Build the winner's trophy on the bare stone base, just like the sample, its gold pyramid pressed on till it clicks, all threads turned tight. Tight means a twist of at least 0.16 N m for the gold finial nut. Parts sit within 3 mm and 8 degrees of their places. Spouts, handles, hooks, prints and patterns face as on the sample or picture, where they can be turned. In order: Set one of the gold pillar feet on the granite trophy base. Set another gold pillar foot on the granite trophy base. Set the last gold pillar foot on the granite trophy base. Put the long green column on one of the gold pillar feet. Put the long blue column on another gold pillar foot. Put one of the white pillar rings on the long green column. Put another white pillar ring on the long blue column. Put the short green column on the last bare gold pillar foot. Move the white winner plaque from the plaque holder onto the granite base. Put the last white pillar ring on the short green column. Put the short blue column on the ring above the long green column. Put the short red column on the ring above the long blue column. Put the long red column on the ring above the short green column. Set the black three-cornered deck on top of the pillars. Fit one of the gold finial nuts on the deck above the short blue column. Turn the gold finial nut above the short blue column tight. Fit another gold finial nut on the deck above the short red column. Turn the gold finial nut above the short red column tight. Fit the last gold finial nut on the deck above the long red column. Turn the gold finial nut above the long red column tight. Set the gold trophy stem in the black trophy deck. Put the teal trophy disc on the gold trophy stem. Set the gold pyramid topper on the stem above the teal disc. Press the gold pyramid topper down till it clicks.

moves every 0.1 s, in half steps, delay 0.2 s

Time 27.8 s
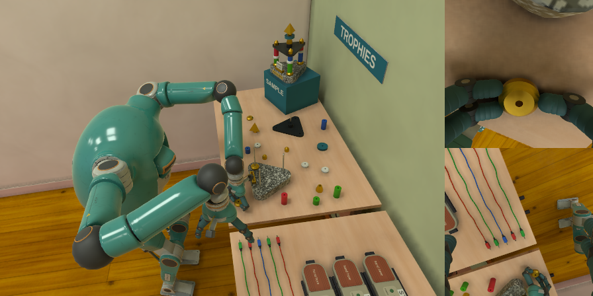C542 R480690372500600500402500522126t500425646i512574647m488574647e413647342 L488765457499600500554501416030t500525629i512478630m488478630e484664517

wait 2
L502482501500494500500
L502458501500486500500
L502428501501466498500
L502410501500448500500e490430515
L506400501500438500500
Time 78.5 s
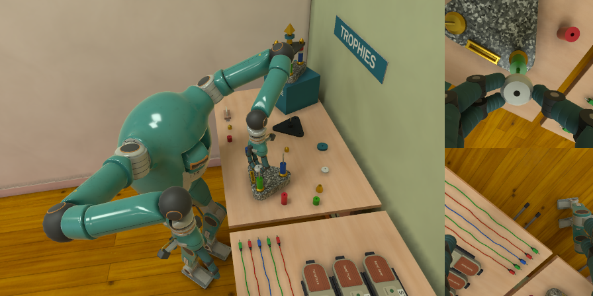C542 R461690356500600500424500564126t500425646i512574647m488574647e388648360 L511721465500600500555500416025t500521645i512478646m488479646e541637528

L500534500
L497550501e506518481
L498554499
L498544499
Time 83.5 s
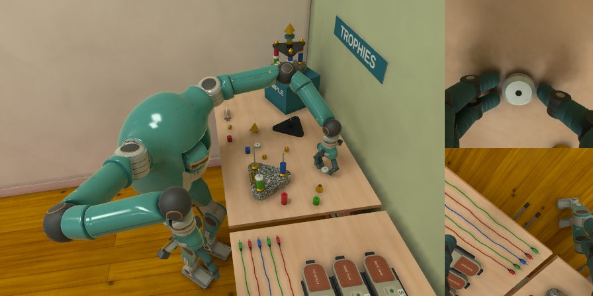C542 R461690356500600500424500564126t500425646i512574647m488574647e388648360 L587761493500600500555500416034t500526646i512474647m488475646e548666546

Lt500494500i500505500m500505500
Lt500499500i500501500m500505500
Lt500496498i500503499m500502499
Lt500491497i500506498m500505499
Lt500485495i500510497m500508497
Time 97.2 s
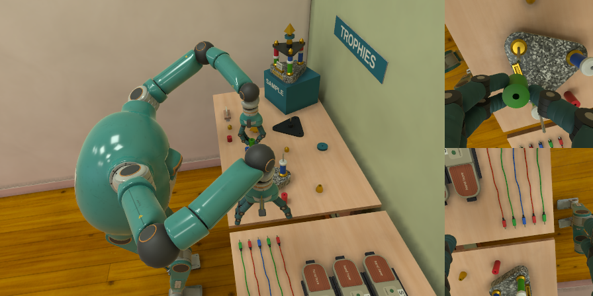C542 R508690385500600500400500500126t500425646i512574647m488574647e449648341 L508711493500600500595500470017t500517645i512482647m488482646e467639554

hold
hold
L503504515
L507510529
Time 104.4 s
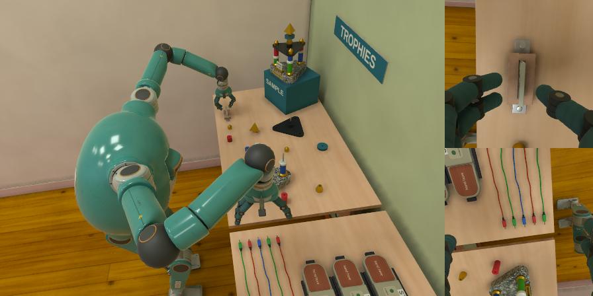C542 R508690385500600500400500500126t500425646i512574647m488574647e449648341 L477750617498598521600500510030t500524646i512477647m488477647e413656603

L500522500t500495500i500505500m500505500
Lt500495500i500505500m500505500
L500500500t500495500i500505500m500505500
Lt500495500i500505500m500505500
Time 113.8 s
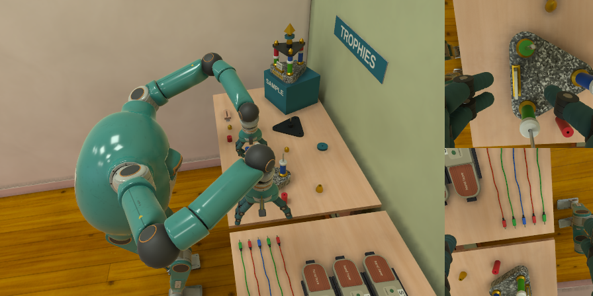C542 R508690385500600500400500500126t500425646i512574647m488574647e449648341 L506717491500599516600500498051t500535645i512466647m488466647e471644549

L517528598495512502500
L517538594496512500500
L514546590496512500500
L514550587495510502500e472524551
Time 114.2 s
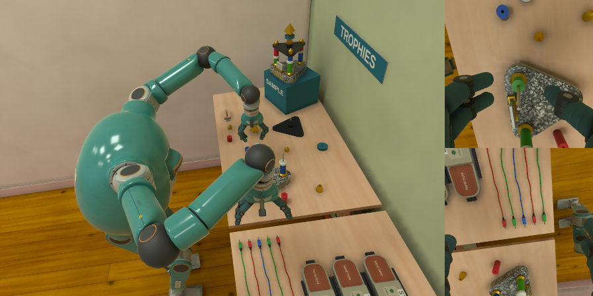C542 R508690385500600500400500500126t500425646i512574647m488574647e449648341 L510719512501599511599500489051t500535645i512466647m488466647e464648566

L513556585495510502500
L514560578495512502500
L512570573495512502500
L512574566494512499500
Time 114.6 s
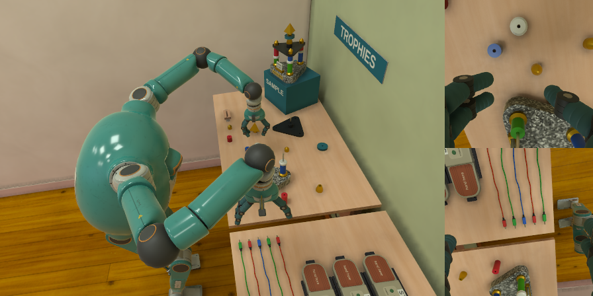C542 R508690385500600500400500500126t500425646i512574647m488574647e449647341 L513730531501600506598501481051t500535645i512466647m488466647e459655576

L507578549494512499500
L504576534496510500500
L504562518497506501500
L501542507497504501500
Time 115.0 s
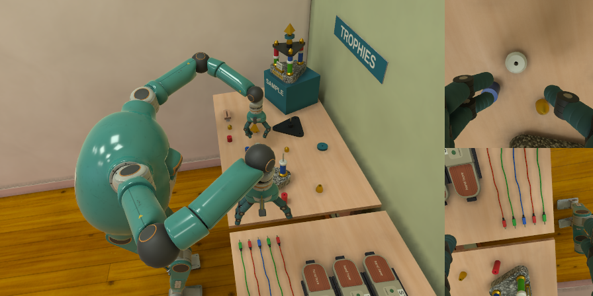C542 R508690385500600500400500500126t500425646i512574647m488574647e449647341 L516747544501600502596500472051t500535645i512466647m488466647e457665581

L501522503
hold
hold
hold
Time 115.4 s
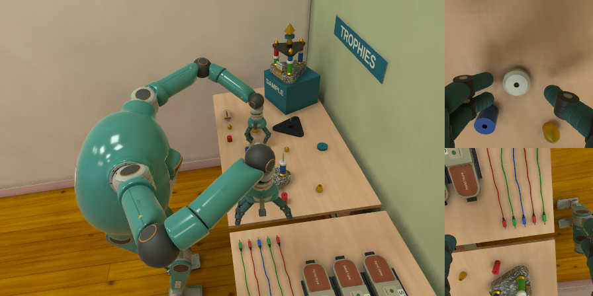C542 R508690385500600500400500500126t500425646i512574647m488574647e449647341 L516755545500600500595500469051t500535645i512466647m488466647e457668581

L496512498t500495500i500505500m500505500
L495524497
L495528497t500495500i500505500m500505500e505508496
L497524501t500495500i500505500m500505500e505506496
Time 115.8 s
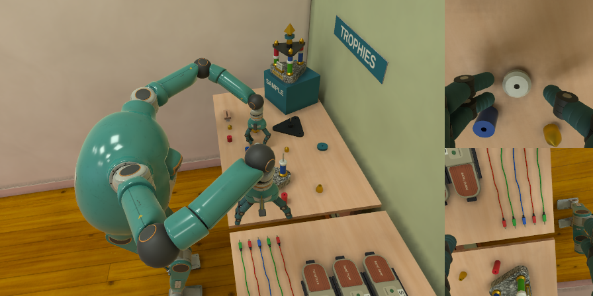C542 R508690385500600500400500500126t500425646i512574647m488574647e449647341 L516758545500600500595500469045t500532645i512469647m488469647e457669581

L499514502t500495500i500505500m500505500
Lt500495500i500505500m500505500
L500502500t500495500i500505500m500505500
Lt500495500i500505500m500505500
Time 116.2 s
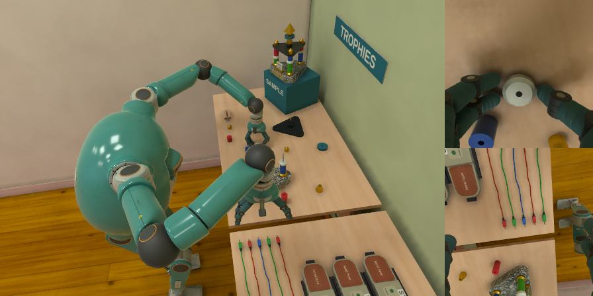C542 R508690385500600500400500500126t500425646i512574647m488574647e449647341 L515761545500600500595500469034t500526645i512475647m488475647e458670580

Lt500495500i500505500m500505500
Lt500500501i500505500m500505500
Lt500497499i500502499m500502499
Lt500492497i500506498m500506498
Lt500487495i500509497m500509497
Lt500487495i500510497
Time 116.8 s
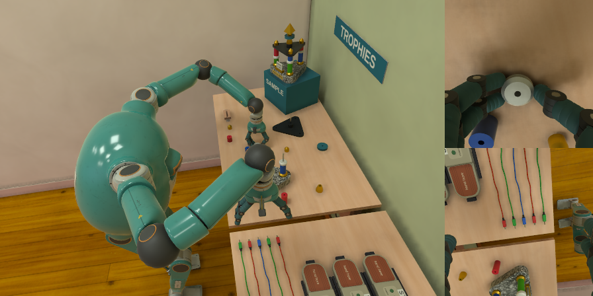C542 R508690385500600500400500500126t500425646i512574647m488574647e449647341 L515761545500600500595500469027t500522646i512478647m488478647e458670580

L500498500t500487496i500510497m500510497
L500480500
L499458497
L500434484
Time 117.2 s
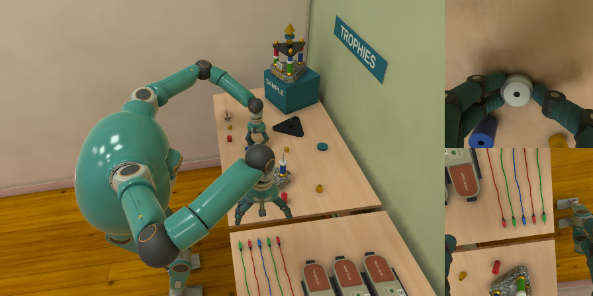C542 R508690385500600500400500500126t500425646i512574647m488574647e449647341 L515759545500600500595500469025t500521645i512479647m488478646e458669580

L498420467
L494416449
L491420433
L489424424
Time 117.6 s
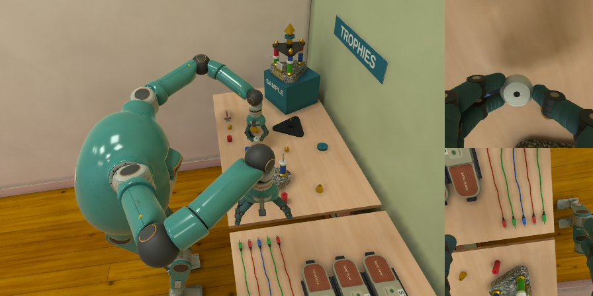C542 R508690385500600500400500500126t500425646i512574647m488574647e449647341 L514743538500600500595500469025t500521645i512479647m488478646e457661580

L489426421e517458468
L490428419e522458460
L489430421
L488432418
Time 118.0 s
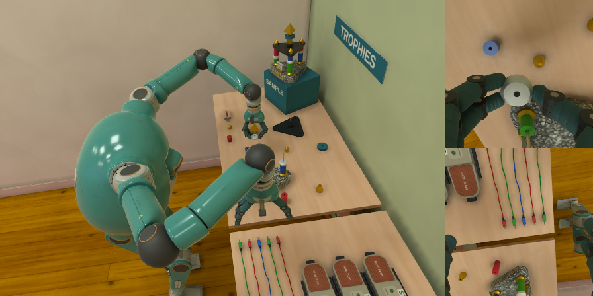C542 R508690385500600500400500500126t500425646i512574647m488574647e449648341 L512727521500600500595500469025t500521645i512479647m488478646e461653573

L486436417
L489448416
L490464422
L492494443
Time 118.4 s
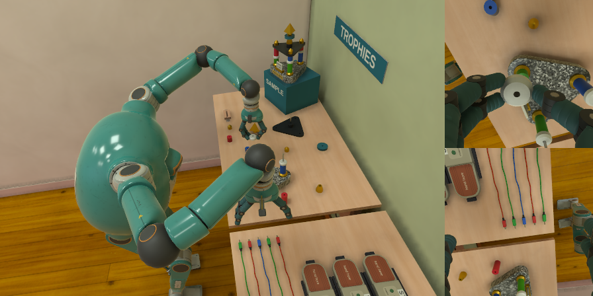C542 R508690385500600500400500500126t500425646i512574647m488574647e449647341 L508713503500600500595500469025t500521645i512479647m488478646e465646563

L496518470
L497520489
L499508497
hold
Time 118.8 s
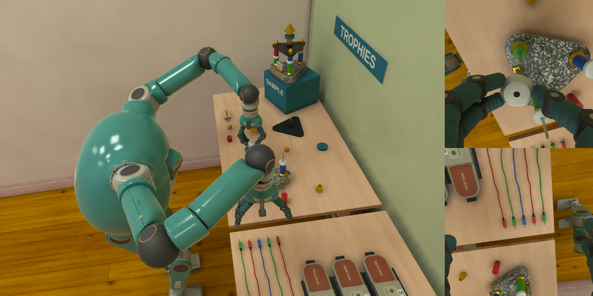C542 R508690385500600500400500500126t500425646i512574647m488574647e449647341 L507714494500600500595500469025t500521645i512479647m488478646e468646557

hold
L505506512
L511512522
L511516522
L507516516
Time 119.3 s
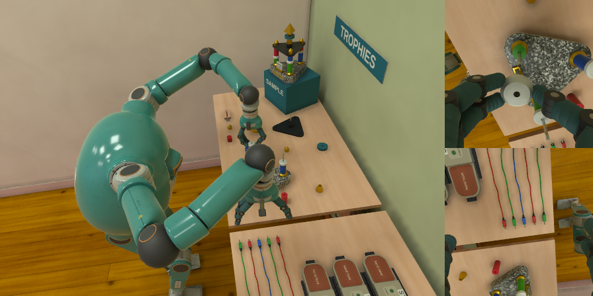C542 R508690385500600500400500500126t500425646i512574647m488574647e449647341 L508715496500600500595500469025t500521645i512479647m488478646e468647559

L503514506e499500502
L499512502
L498512499
L500512500
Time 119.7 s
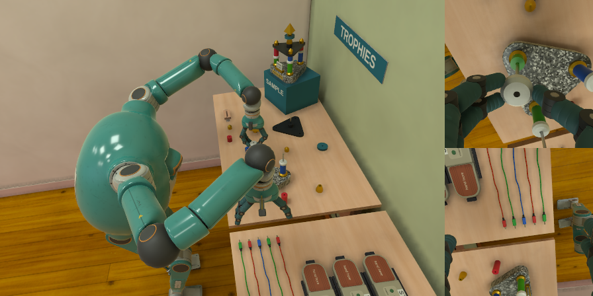C542 R508690385500600500400500500126t500425646i512574647m488574647e449647341 L509718499500600500595500469025t500521645i512479647m488478646e468648559

L500510500
L500508500
L500506500
hold
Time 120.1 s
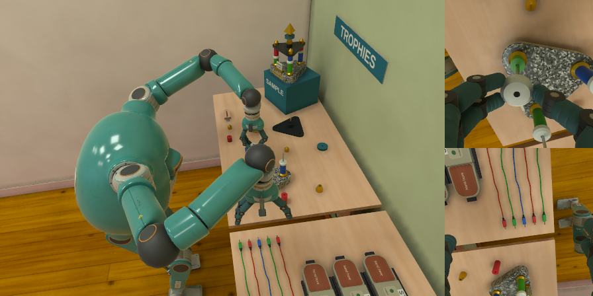C542 R508690385500600500400500500126t500425646i512574647m488574647e449647341 L509720499500600500595500469025t500521645i512479647m488478646e468649559

hold
hold
L500514500
L500530500
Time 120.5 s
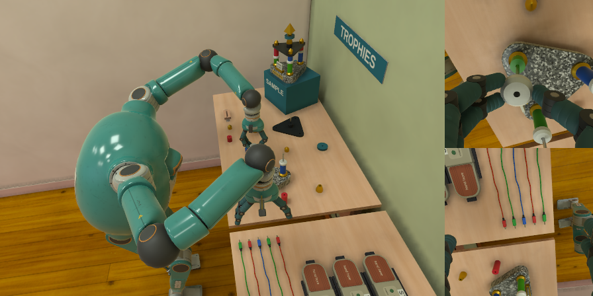C542 R508690385500600500400500500126t500425646i512574647m488574647e449647341 L509721499500600500595500469025t500521645i512479647m488478646e468649559

L500548500
L500558500
L498560499
L498556499
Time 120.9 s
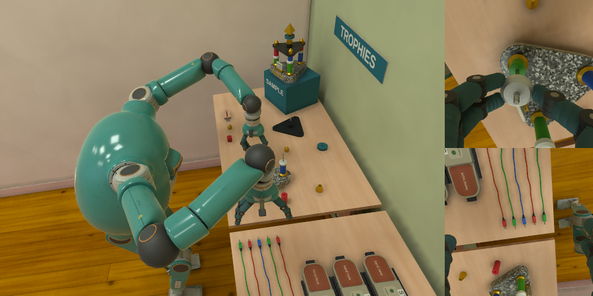C542 R508690385500600500400500500126t500425646i512574647m488574647e449647341 L509730499500600500595500469025t500521645i512479647m488478646e470654559

L500544500
L500528500
L500512500
L500504500
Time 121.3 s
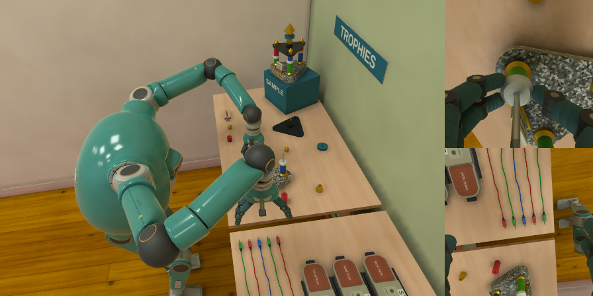C542 R508690385500600500400500500126t500425646i512574647m488574647e449647341 L509740499500600500595500469025t500521645i512479647m488478646e471660559

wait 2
Lt500491497i500508498m500508498
L500498500t500497499i500503499m500503499
Lt500501500i500499500m500499500
L500498500t500502500i500498500m500498500
L500496500t500503500i500497500m500497500
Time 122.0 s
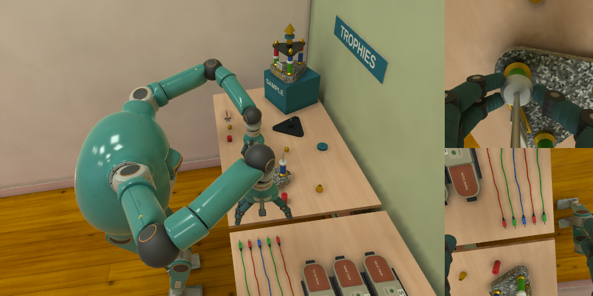C542 R508690385500600500400500500126t500425646i512574647m488574647e449647341 L509740499500600500595500469027t500522645i512478647m488478647e471660559

L500492500t500504500i500496500m500496500
L500480500t500507500i500493500m500493500
L499468506i500495500m500495500
L494466531
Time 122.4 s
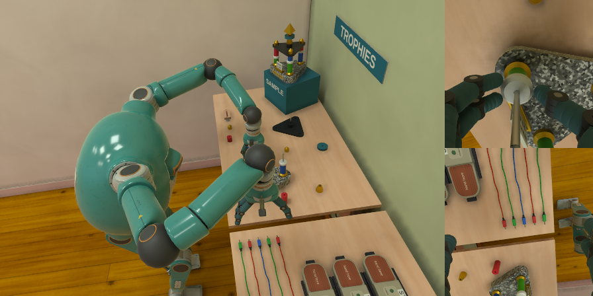C542 R508690385500600500400500500126t500425646i512574647m488574647e449647341 L509739499500600500595500469034t500526646i512474647m488474647e471659559

L490478556e471478544
L485508574
L483534582
L483550584
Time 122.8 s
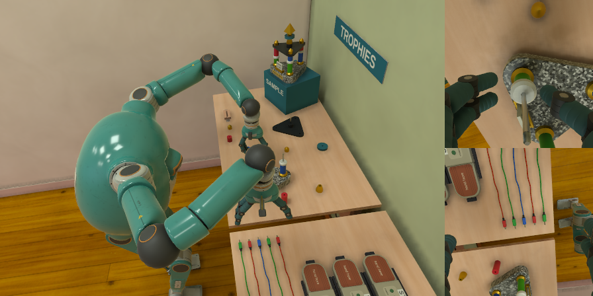C542 R508690385500600500400500500126t500425646i512574647m488574647e449647341 L508734507500600500595500469043t500531646i512470647m488470647e465655568

L485552581
L485550574
L487546566
L488534551
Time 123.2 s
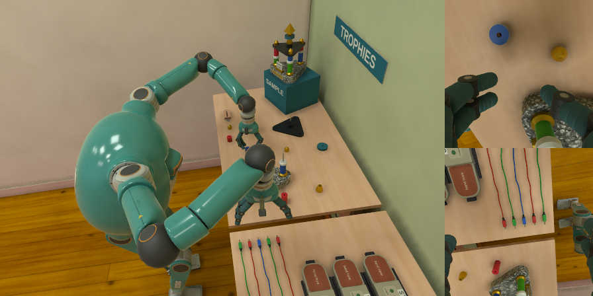C542 R508690385500600500400500500126t500425646i512574647m488574647e449647341 L504744525500600500595500469043t500531646i512470647m488470647e458660579

L492522535
L498512517
hold
L500500500
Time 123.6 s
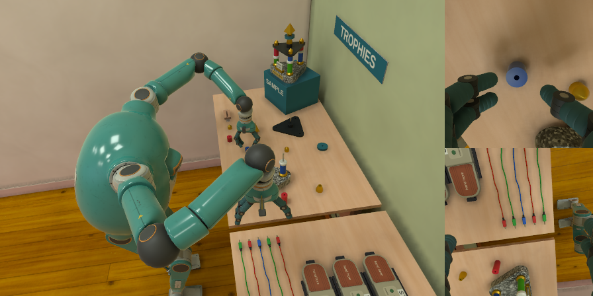C542 R508690385500600500400500500126t500425646i512574647m488574647e449647341 L502751535500600500595500469043t500531646i512470647m488470647e454663583

hold
L500502500t500496500i500505500m500504500
L500514500t500495500m500505500e505500496
L498528499t500495500i500505500m500505500
L498532499t500495500i500505500m500505500
